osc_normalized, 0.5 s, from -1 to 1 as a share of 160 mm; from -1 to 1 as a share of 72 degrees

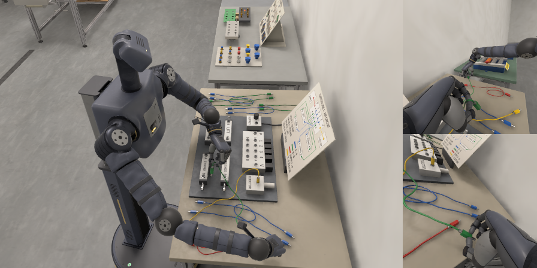R 642 -248 38, -14 10 -99, 61 79 0, 1, tips 18 34 106, 18 57 108, 7 44 65, -9 41 57, -21 40 53. L 374 -13 195, -11 -56 -82, -83 51 -24, 0, tips 17 -41 106, 19 -51 107, 7 -44 66, -10 -42 59, -22 -41 53. Base. Camera 649 -961 1250, -24 71 -66, 96 29 -4

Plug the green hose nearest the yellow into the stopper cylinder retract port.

[-0.019, 0.012, 0.116, 0.013, 0.006, -0.014, 1.00, 0.000, 0.000, 0.000, 0.000, 0.000, 0.000, 0.000, 0.006, -0.010, -0.006, 0.007, -0.007, -0.003, 0.007, -0.009, -0.004, 0.015, -0.072, 0.034, -0.009, -0.045, 0.99, 0.000, 0.000, 0.000, 0.000, 0.000, 0.000, 0.000, 0.000, 0.000, 0.000, 0.000, 0.000, 0.000, 0.000, 0.000, 0.000, 0.000, 0.000]
